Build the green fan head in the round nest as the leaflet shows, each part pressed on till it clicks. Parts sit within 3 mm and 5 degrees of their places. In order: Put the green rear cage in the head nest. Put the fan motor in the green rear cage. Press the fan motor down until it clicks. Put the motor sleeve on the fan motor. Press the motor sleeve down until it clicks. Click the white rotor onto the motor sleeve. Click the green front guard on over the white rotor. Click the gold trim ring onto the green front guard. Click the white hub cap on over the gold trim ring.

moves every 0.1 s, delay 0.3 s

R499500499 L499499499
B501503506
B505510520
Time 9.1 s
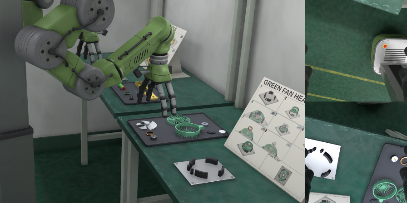C520 R516636602500600500443500582126t518426647i518574647m482574647r482426647e462601554 L442636731500600500557500418126t518574647i518426647m482426647r482574647e417599663

R499499500 B510519537
B513526552
B514530559
B514530559
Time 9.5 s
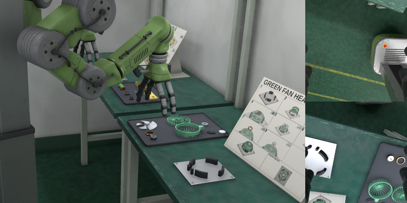C520 R515636608500600501440499580126t518426647i518574647m482574647r482426647e462601557 L436635733500600500560501420126t518574647i518426647m482426647r482574647e415599665

B513527552
B509519539
B505509520
hold
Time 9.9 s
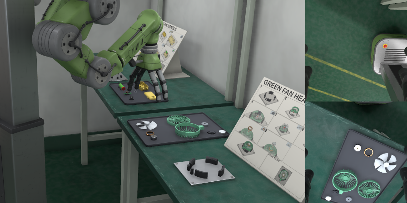C520 R506636639500600499427500568126t518426647i518574647m482574647r482426647e464601578 L407637750500600499573500432126t518574647i518426647m482426647r482574647e399599676

hold
hold
hold
hold
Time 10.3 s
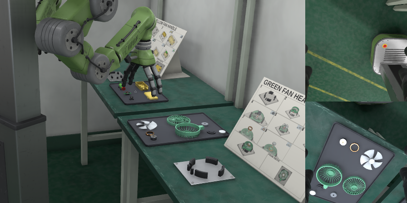C520 R503635647500600500423500564126t518426647i518574647m482574647r482426647e463601587 L398636752500600500577500436126t518574647i518426647m482426647r482574647e392599679

hold
hold
hold
L501498497
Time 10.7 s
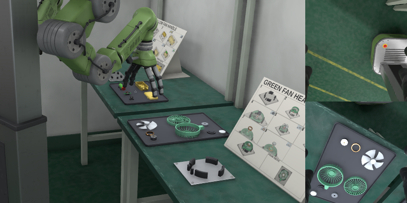C520 R503636647500600500423500564126t518426647i518574647m482574647r482426647e464601587 L398636752500600499577500436126t518574647i518426647m482426647r482574647e392599680

hold
R500503499e500503500 L500503499e500503500
R499510500e500511500 L499511500e500511500
R499518500e500519500 L499519500e500519500
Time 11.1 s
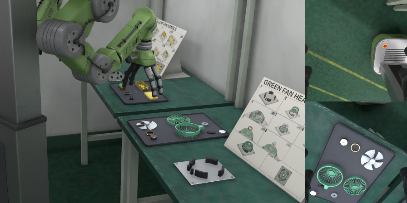C520 R503636647500600500423500564126t518426647i518574647m482574647r482426647e464601587 L398636752500600500577500436126t518574647i518426647m482426647r482574647e392599680

R500523499e500523500 L499523499e500523500
R500524498e500524500 L500523498e500524500
R500521498e500522500 L500520498e500522500
R500514499e500515500 L500513499e500515501
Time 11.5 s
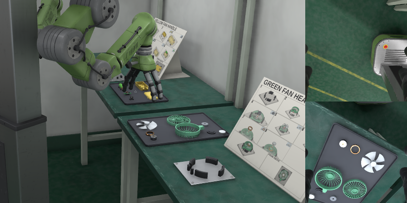C520 R503643647500600500423500564126t518426647i518574647m482574647r482426647e464608587 L398643752500600500577500436126t518574647i518426647m482426647r482574647e392606680

hold
hold
hold
hold
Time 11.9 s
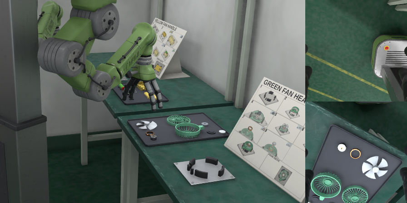C520 R503649647500600500423500564126t518426647i518574647m482574647r482426647e464614587 L398649752500600500577500436126t518574647i518426647m482426647r482574647e392612680

R510500502500492500500t500501500i500499500m500499500r500501500
R521500505500483500500t500505500i500495500m500495500r500505500e510501514
R528500506500474500500e514501518
R531499507500467500500t500504500i500496500m500496500r500504500e516500519
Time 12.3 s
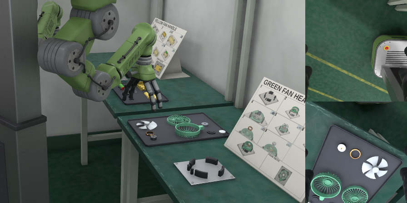C520 R503649647500600500423500563126t518426647i518574647m482574647r482426647e464614587 L398649752500600500577500436126t518574647i518426647m482426647r482574647e392612680

R531499507501464500500t500502501i500496501m500496501r500504501e517498518
R528499506501463499500t500508502i500488503m500488503r500512503e516498515
R526499505501463499500t500499500i500499500m500499500r500501500e515499514
R525499505501463499500t500505501i500491502m500491502r500509502e516501514
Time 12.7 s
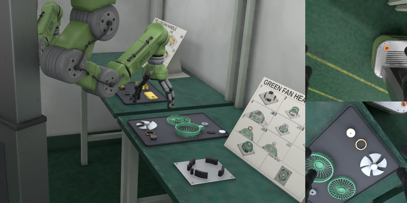C520 R516649651499600500403499526121t518432647i518568647m482568647r482432647e469614594 L398649752500600500577500436126t518574647i518426647m482426647r482574647e392612680

R524500506501464499500t500497499i500506498m500506498r500494498e516500513
R524500506500463499500e516499512
R523502505500463499500e516500512
R522504505501463499500t500499499
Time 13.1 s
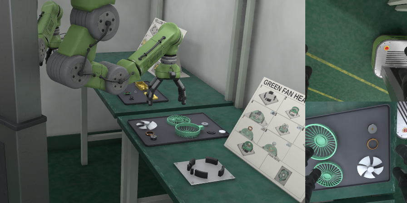C520 R528649655499600500406499465109t518436648i518561649m482561649r482439649e478613602 L398649752500600500577500436126t518574647i518426647m482426647r482574647e392613680

R521506505501463499500
R521508504501464499500
R520513504501464499500
R518517504501463499500
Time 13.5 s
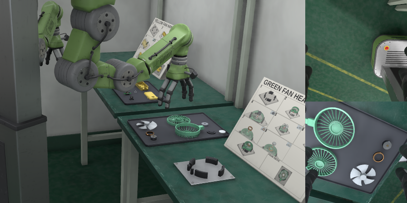C520 R538651658499600500439499421118t518433647i518567647m482567647r482433647e485611607 L398649752500600500577500436126t518574647i518426647m482426647r482574647e392613680

R515521503501463499500
R512524503501464499500
R509528502501465499500
R506530501501467499500
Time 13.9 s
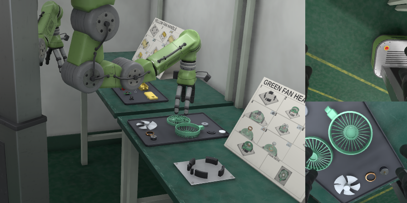C520 R546658660499600500490500401118t518433647i518567647m482567647r482433647e490612610 L398649752500600500577500436126t518574647i518426647m482426647r482574647e392613680

R503528500500474499500
R501521500500483499500
R499512499501491500500
R499504499
